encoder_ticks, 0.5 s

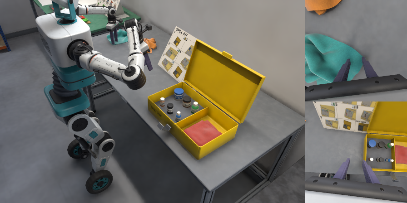R joints 93 75 -66 136 93 -101 65, 368 -295 249, 31 -3 -95, -8 -100 0, 50. L joints 77 54 -90 57 90 -77 -52, 539 481 16, 0 0 -100, -82 -57 0, 46. Torso joints 361. Base. Camera -256 -1285 994, 42 63 -65, 83 -56 -1
3104,2898,1293,3592,3106,903,2783,50,2929,2657,1020,2693,3068,1170,1459,46,361,0,0,2048

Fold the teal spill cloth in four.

3105,2897,1293,3591,3106,902,2784,50,2928,2657,1020,2693,3068,1172,1459,35,361,0,0,2048
